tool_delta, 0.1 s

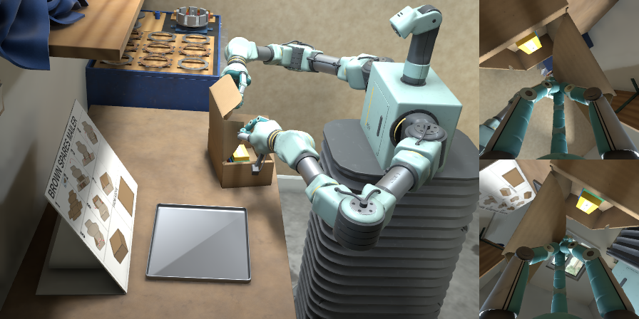R 43 765 1583, -3 31 -95, 100 4 -2, 2, tips 0 -7 145, 7 6 147, -8 6 146. L 82 766 1413, -45 31 84, -89 -4 -46, 1, tips 0 9 147, 8 -3 147, -7 -4 146. Base. Camera 1787, 4 52 85, 100 -8 0

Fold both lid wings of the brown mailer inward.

R500500501500500500498t500499501i499499499m500500500 L501500501500500500514t500478485i472515476m526515477 B500500500
